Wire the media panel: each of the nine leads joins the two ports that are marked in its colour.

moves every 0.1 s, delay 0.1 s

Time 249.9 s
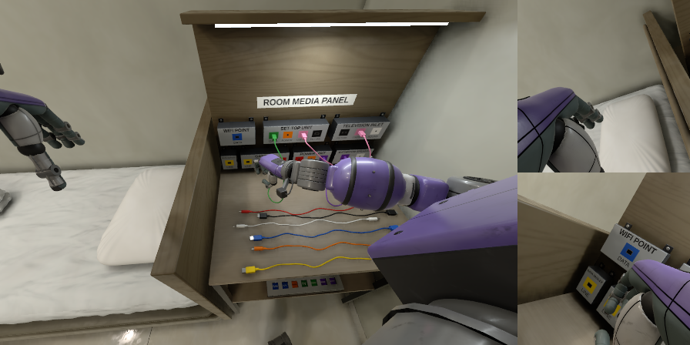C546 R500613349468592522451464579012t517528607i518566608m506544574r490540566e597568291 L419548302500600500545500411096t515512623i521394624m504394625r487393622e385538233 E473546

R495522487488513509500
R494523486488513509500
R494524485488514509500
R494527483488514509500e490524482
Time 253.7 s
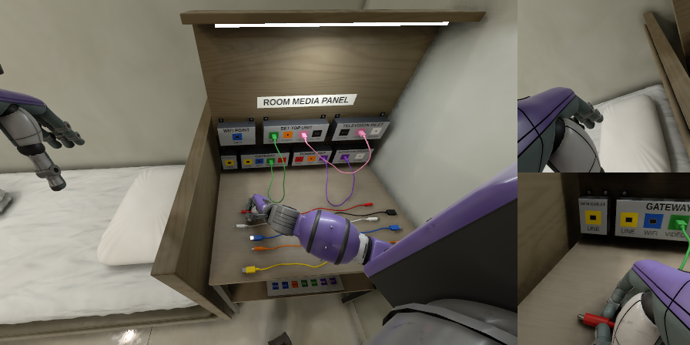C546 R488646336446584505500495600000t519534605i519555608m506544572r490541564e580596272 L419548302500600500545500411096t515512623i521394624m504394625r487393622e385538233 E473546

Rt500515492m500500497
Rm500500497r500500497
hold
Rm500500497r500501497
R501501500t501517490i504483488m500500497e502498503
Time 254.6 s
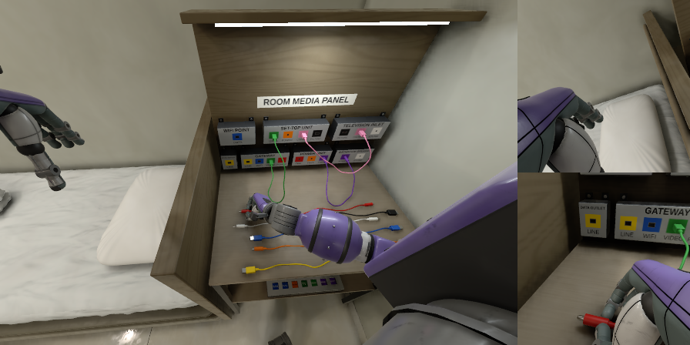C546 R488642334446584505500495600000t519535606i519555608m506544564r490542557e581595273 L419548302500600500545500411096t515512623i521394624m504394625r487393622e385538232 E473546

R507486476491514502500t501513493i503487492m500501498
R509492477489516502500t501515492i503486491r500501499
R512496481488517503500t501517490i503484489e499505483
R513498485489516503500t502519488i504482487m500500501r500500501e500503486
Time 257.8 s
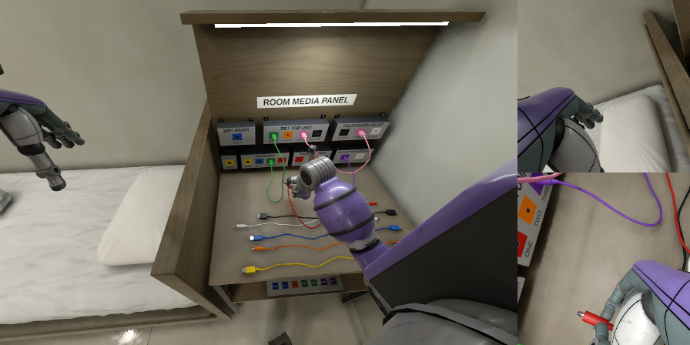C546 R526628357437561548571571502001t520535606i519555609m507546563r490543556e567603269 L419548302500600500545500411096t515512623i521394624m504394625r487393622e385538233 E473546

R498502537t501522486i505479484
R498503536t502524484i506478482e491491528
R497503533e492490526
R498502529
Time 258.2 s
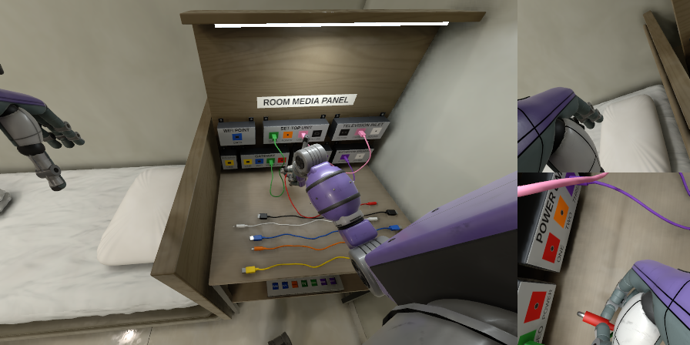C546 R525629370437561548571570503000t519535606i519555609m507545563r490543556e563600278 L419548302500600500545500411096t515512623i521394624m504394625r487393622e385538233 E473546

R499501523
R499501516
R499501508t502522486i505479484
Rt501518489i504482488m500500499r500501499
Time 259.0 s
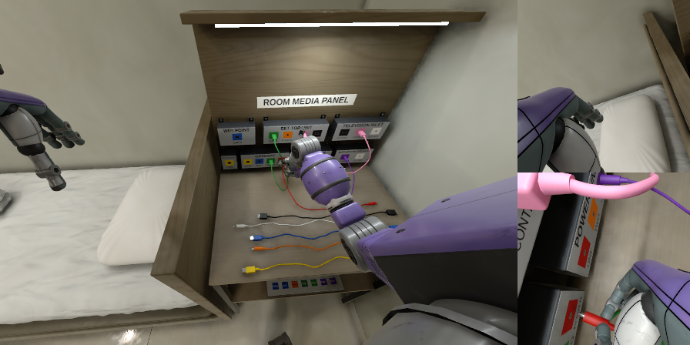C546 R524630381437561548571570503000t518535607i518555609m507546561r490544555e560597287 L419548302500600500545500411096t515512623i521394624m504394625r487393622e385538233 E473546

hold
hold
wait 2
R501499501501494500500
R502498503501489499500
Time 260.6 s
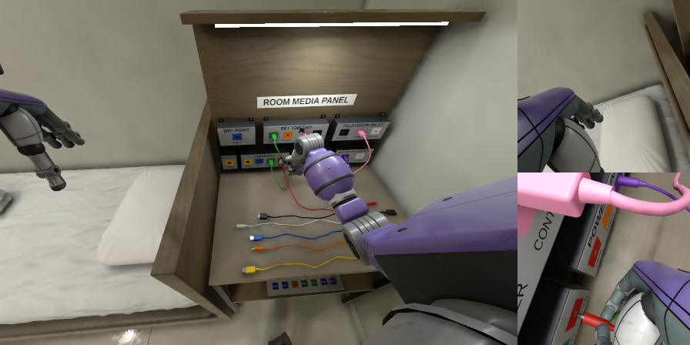C546 R524629382432563538570571508000t518535607i518555609m507546562r490543555e561594290 L419548302500600500545500411096t515512623i521394624m504394625r487393622e385538233 E473546

hold
hold
R500500500
hold
hold
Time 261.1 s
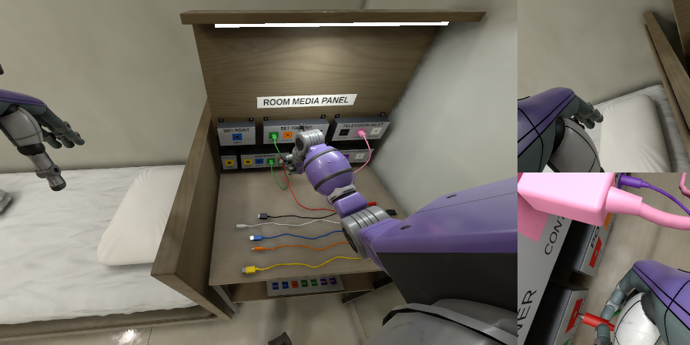C546 R525629382432564535570571507000t518535607i518555609m507546562r490543555e561593291 L419548302500600500545500411096t515512623i521394624m504394625r487393622e385538233 E473546

hold
R499500501499500500500
R499500502
R499500503
R500500504
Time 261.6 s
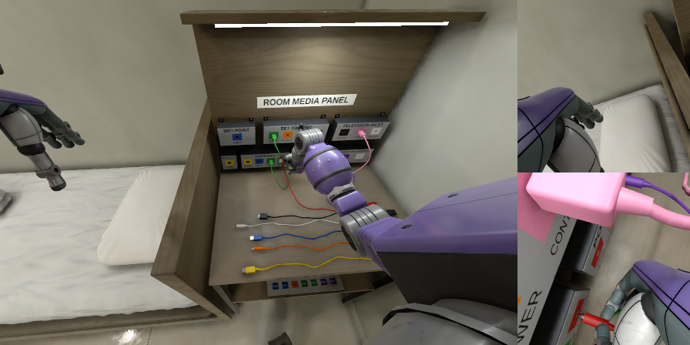C546 R524629382432565534570571506000t518535607i518555609m507546562r490543555e560593292 L419548302500600500545500411096t515512623i521394624m504394625r487393622e385538233 E473546

R500500504
Rt501515492i503485490r500500501
Rt502517490i504483488
Rt502520488i504481486
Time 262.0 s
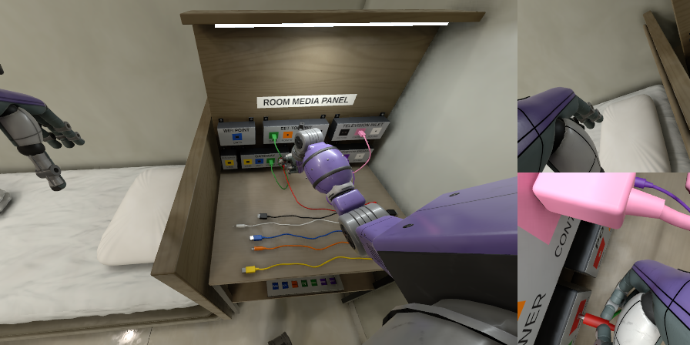C546 R524630383432565534570571506000t517535607i519555609m507546562r490543555e560593293 L419548302500600500545500411096t515512623i521394624m504394625r487393622e385538233 E473546

Rt503522486i505479484
Rt504524483i506477481
R500500499
R500500497
R501501495t503523485i505478483
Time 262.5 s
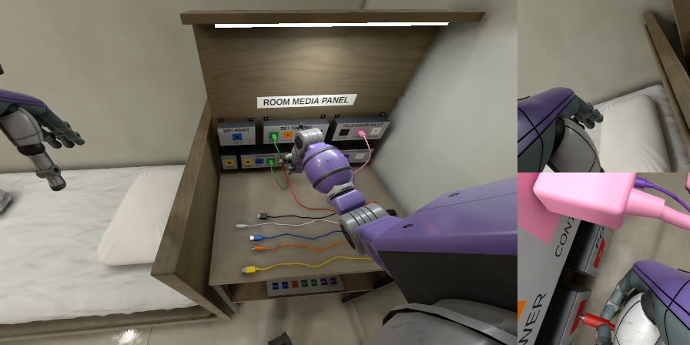C546 R524629383432565535570571506000t518535607i518555609m507546562r490543556e560593293 L419548302500600500545500411096t515512623i521394624m504394625r487393622e385538233 E473546

R501501495t502519489i504481487m500500499r500500499
Rt501515492i503485490r500501499
Rt501513493i503487491
hold
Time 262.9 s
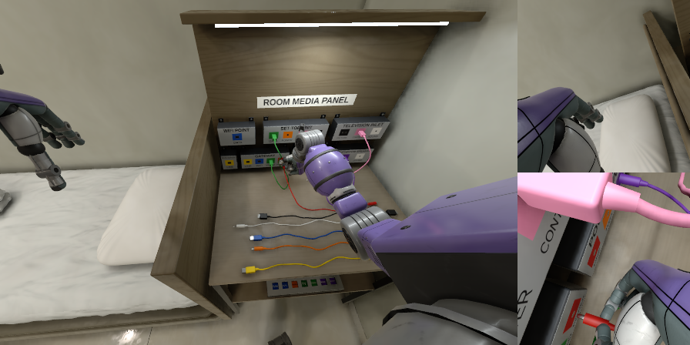C546 R525630381432565535570571506000t518535607i519555609m507546562r490544555e561594291 L419548302500600500545500411096t515512623i521394624m504394625r487393622e385538233 E473546

Rm500500501r500499500
hold
R500499500500501500500
R499498500500502500500
R499498501499504500500
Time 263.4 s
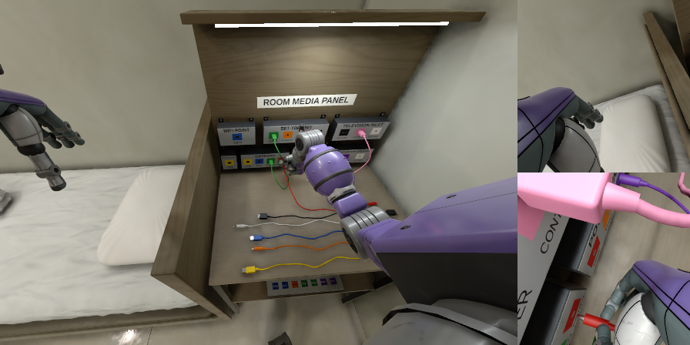C546 R525629381432565535570571506000t517535607i518555609m507546562r490543555e560594291 L419548302500600500545500411096t515512623i521394624m504394625r487393622e385538233 E473546

hold
R500500502
hold
hold
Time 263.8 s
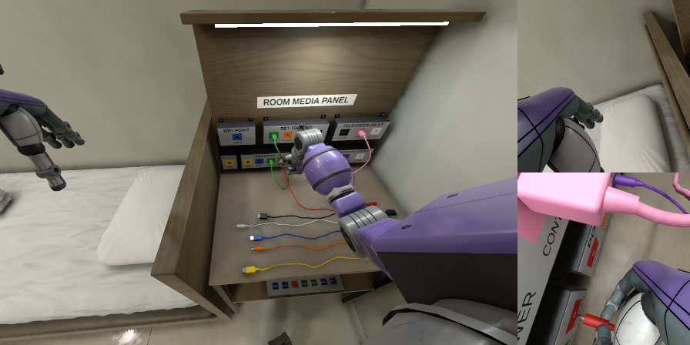C546 R524629381433565537571571503000t517535607i518555609m507546562r490543555e560593292 L419548302500600500545500411096t515512623i521394624m504394625r487393622e385538233 E473546

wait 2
R500500501501501500500
R500500502
R499500503
R499500504
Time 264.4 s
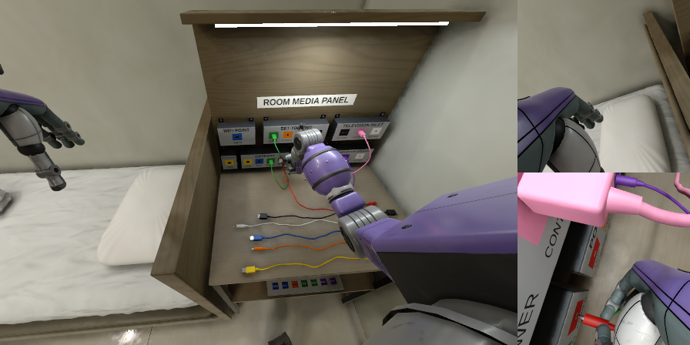C546 R524629382434565538570571503000t517535607i518555609m507546562r490543555e559593292 L419548302500600500545500411096t515512623i521394624m504394625r487393622e385538233 E473546

R500500504
R500500503t502515491i503485490r500500501
Rt503518490i504483488
Rt503520488i504481486
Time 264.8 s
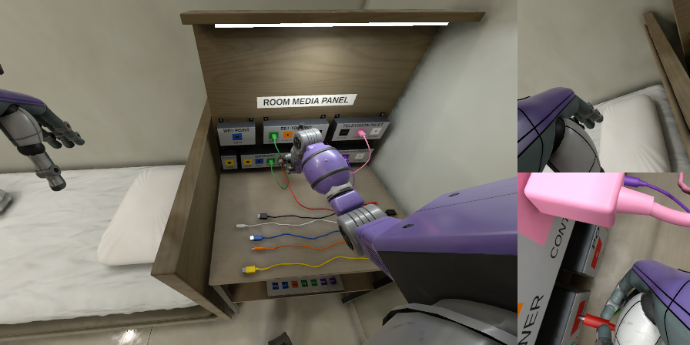C546 R524629383434565538571571503000t517535607i519555609m507546562r490543555e559593293 L419548302500600500545500411096t515512623i521394624m504394625r487393622e385538233 E473546

Rt504522486i505479484
Rt504525483i506476481
R500498503
R500498504
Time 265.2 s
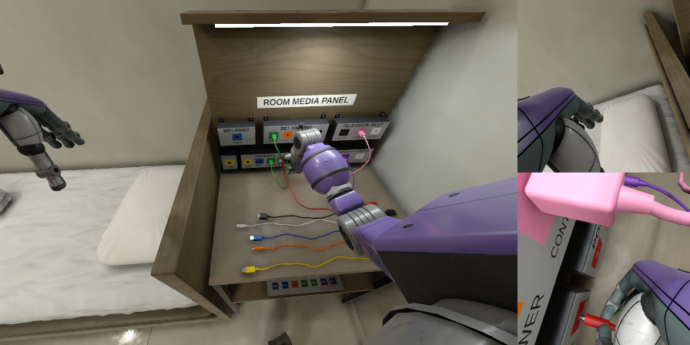C546 R524629383434565538571571503000t517535607i518555609m507546562r490543556e559593293 L419548302500600500545500411096t515512623i521394624m504394625r487393622e385538233 E473546

R499498505
R499498506
R499497507
R499497507
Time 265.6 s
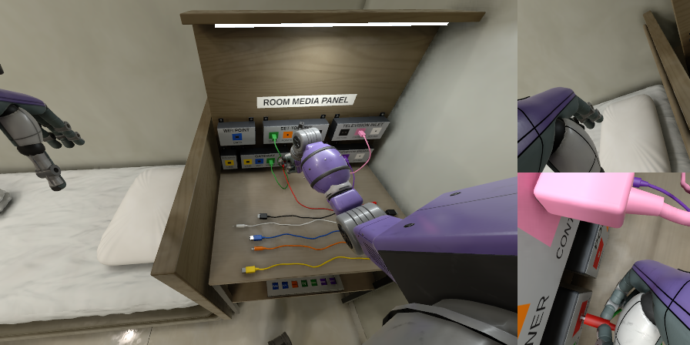C546 R524629384434565537571571502000t516536607i518555610m507546562r490543556e558593293 L419548302500600500545500411096t515512623i521394624m504394625r487393622e385538233 E473546

hold
R498498506
R498498506
hold
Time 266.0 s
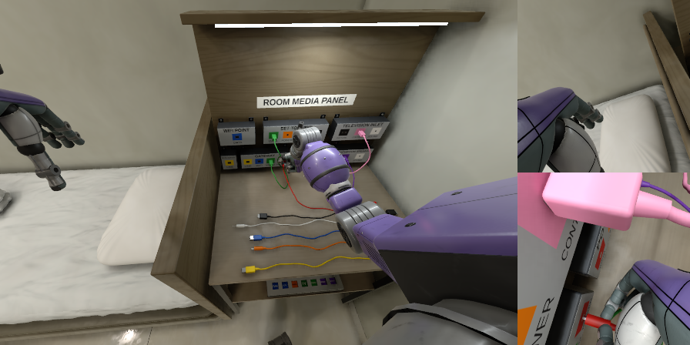C546 R524629384434565537571571502000t515536607i518556610m507546562r490543556e558592294 L419548302500600500545500411096t515512623i521394624m504394625r487393622e385538233 E473546

hold
R499496507
hold
R499496508
hold
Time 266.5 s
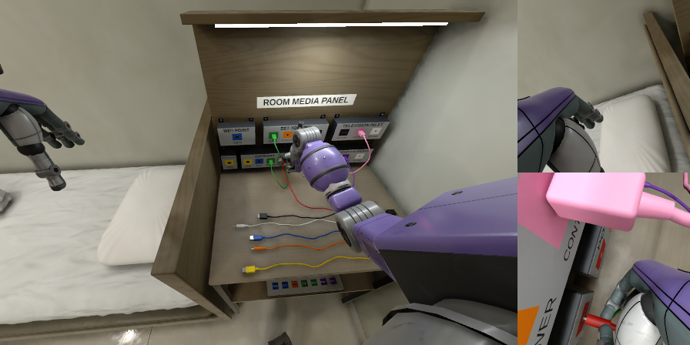C546 R524629385434565537571571502000t515536607i518556610m507546562r490543556e558592295 L419548302500600500545500411096t515512623i521394624m504394625r487393622e385538233 E473546

hold
hold
hold
hold
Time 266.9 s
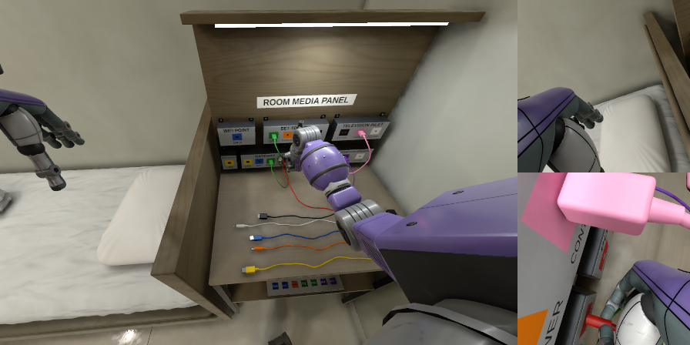C546 R524629385434565537571571502000t515536607i518556610m507546562r490543556e558592295 L419548302500600500545500411096t515512623i521394624m504394625r487393622e385538233 E473546

hold
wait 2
R499498502
R499498500
R500499499
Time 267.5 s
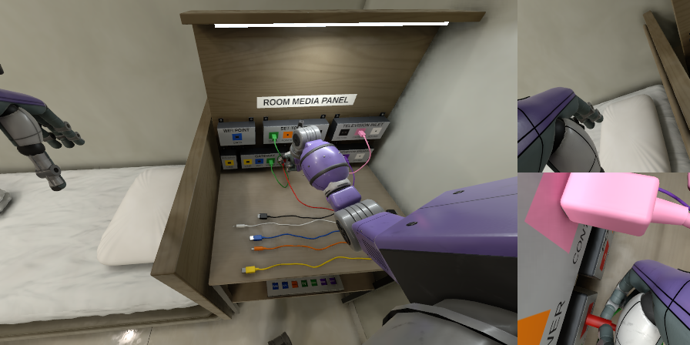C546 R524629385434565537571571502000t515536607i518556610m507546562r490543556e558592295 L419548302500600500545500411096t515512623i521394624m504394625r487393622e385538233 E473546

R500499498
hold
hold
hold
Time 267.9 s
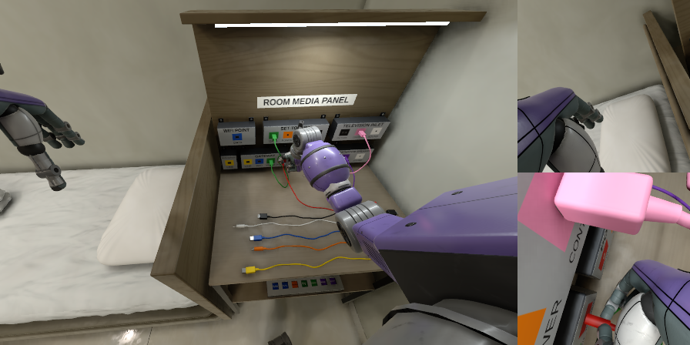C546 R524629385434565538570571503000t516536607i518555610m507546562r490543556e558592294 L419548302500600500545500411096t515512623i521394624m504394625r487393622e385538232 E473546

Rt504518488i505482486m500499503r500499502
R500500500t502505497i501496494m500499506r500499505
Rt501496499i499507497m499499510r500496508
R500499500t501494500i499508498m499499508r500498507
Rt501493500i499508499r500499505
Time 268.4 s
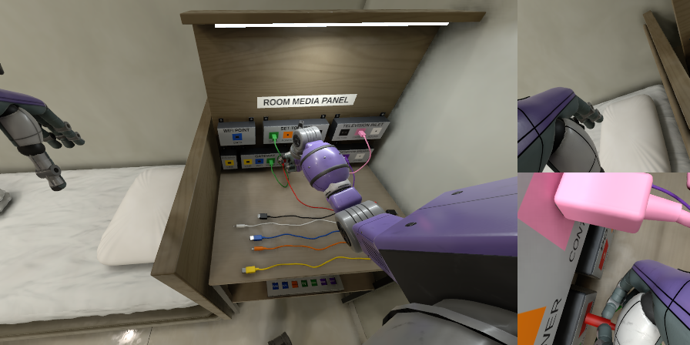C546 R524629385434564538570571503002t517535606i518559607m506544570r490540562e558592294 L419548302500600500545500411096t515512623i521394624m504394625r487393622e385538233 E473546

Rt501496501i500504501m500500502
Rt500499500i500501500m500500502
Rt500501500i500499500r500500501
hold
Ri500499500
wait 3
R506494494t500497500i500502500
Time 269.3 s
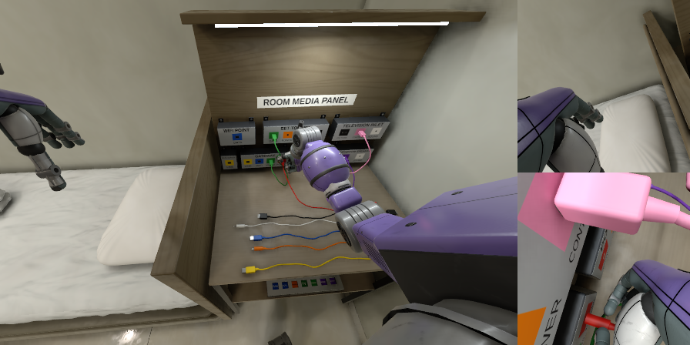C546 R524629385434565538571571503008t518531606i518564608m506543574r490540566e558592294 L419548302500600500545500411096t515512623i521394624m504394625r487393622e385538233 E473546

R513488486500499499500
R518490471499496497500e526506481
R519496458499491495500
R521505452498487493500
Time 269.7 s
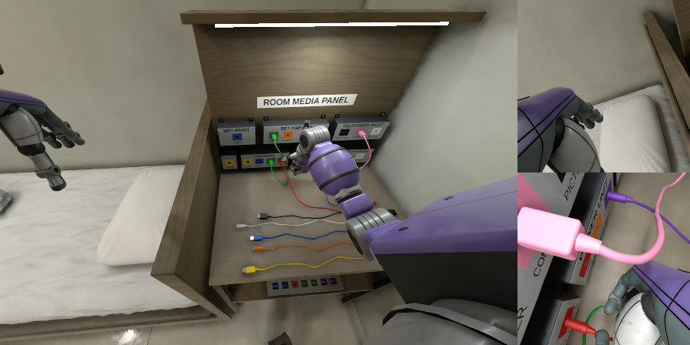C546 R529625377434567535572569505012t518528606i518566608m506544574r490540566e563593290 L419548302500600500545500411096t515512623i521394624m504394625r487393622e385538233 E473546

R524509452497484491500
R528506456497482490500
R533498464498482489500
R534488474498482489500
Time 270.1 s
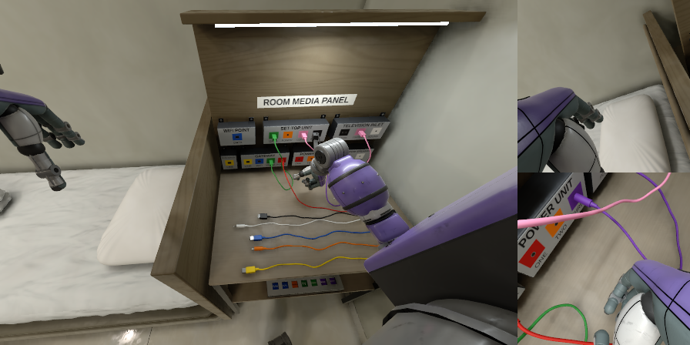C546 R540628357437576519578559520012t518528606i518566608m506544574r490540566e578595277 L419548302500600500545500411096t515512623i521394624m504394625r487393622e385538233 E473546

R533481483498482489500e535477495
R531476491499482489500
R529475496499483489500
R526474499499483489500
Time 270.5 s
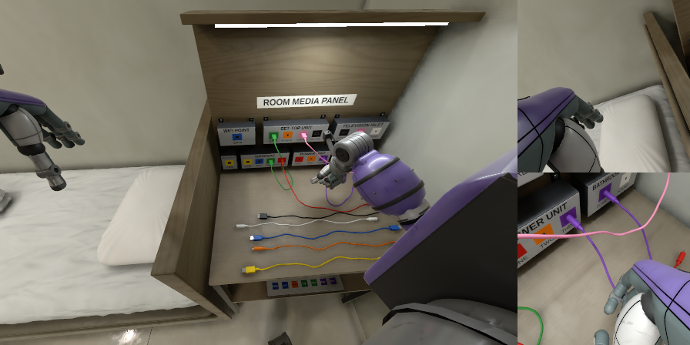C546 R555619350449586502579546542012t518528606i518566608m506544574r490540566e594585274 L419548302500600500545500411096t515512623i521394624m504394625r487393622e385538233 E473546

R525474500499483489500
R524475501500482488500
R523476502500483488500
R523477502501483488500
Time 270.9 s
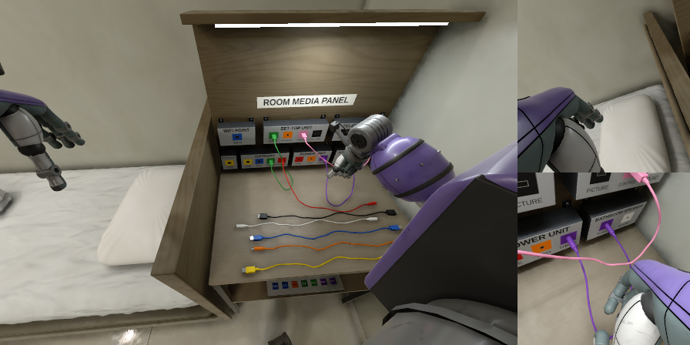C546 R566609350466593491573533560012t518528606i518566608m506544574r490540566e602574276 L419548302500600500545500411096t515512623i521394624m504394625r487393622e385538233 E473546

R522478502501484488500
R523479502501484488500
R523479502501484487500
R524481502501484487500
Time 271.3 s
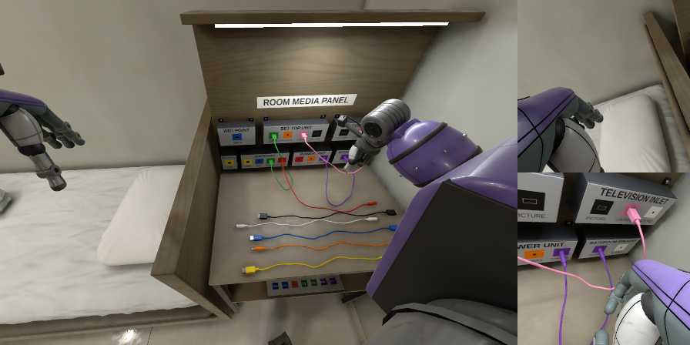C546 R574601351482597487563522574012t518528606i518566608m506544574r490540566e606568276 L419548302500600500545500411096t515512623i521394624m504394625r487393622e385538233 E473546

R525483502501484486500
R527487501501485486500
R528491500502485486500
R529501498501485486500
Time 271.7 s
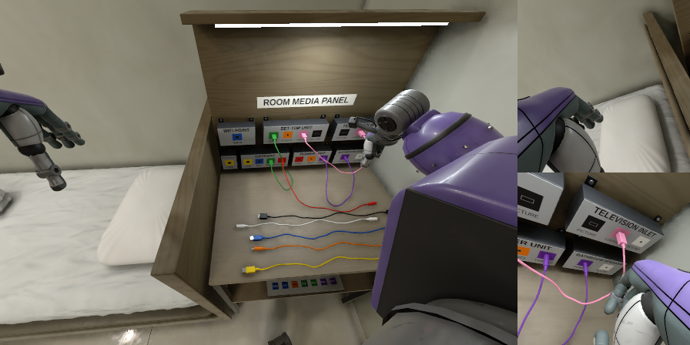C546 R587595351507599487546508589012t518528606i518566608m506544574r490540566e611562272 L419548302500600500545500411096t515512623i521394624m504394625r487393622e385538233 E473546

R527511495501485486500
R523521493501486485500
R518528492502486485500
R513533492501486485500
